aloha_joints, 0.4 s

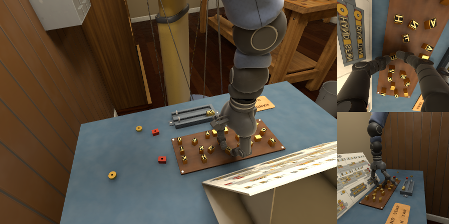R joints -36 107 -29 102 -23 3 -27, 361 -799 37, 0 0 -100, -67 74 0, 64, tips 0 -16 176, 15 17 178, -15 125 157. Torso joints 884. Base. Camera 353 -1179 528, -34 65 -68, 92 38 -10
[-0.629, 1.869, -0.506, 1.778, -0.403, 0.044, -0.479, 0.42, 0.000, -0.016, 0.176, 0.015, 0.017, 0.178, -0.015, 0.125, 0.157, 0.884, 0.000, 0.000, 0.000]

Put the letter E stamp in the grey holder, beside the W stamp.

[-0.572, 1.912, -0.566, 1.810, -0.391, 0.061, -0.421, 0.32, 0.000, -0.009, 0.173, 0.015, 0.004, 0.174, -0.015, 0.127, 0.155, 0.884, 0.000, 0.000, 0.000]
